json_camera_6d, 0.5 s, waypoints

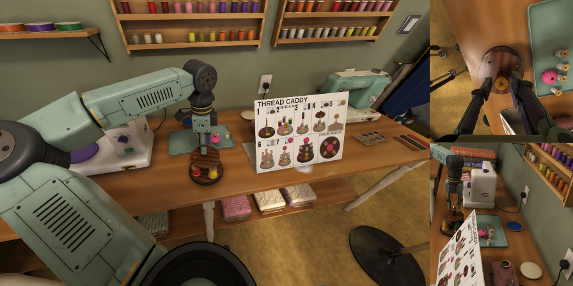R -39 8 549, 0 73 69, 4 -69 73, 36. Base. Camera 536, 0 -73 -68
{"arm": {"position": [-0.039, 0.008, 0.549], "rotation": [-0.999, -0.026, 0.027, 0.037, -0.688, 0.725], "gripper": 0.036}, "base": [0.000, 0.000, 0.000]}

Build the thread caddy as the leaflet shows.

{"arm": {"position": [-0.039, 0.009, 0.549], "rotation": [-0.998, 0.046, -0.049, -0.067, -0.687, 0.724], "gripper": 0.000}, "base": [0.000, 0.000, 0.000]}
